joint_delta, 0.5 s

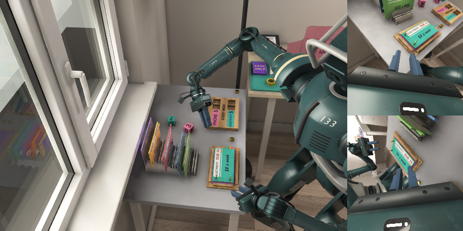R joints 60 88 -87 95 -38 70 -34, 336 -360 110, -4 78 -62, 29 -59 -76, 15. L joints -3 13 -26 122 -132 71 -41, 341 -23 70, 21 -80 -57, -97 -26 0, 25. Torso joints 352. Base. Camera 730 650 1161, -17 -72 -68, -96 28 -5

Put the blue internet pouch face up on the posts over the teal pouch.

R501481540438530445199500 B500500500
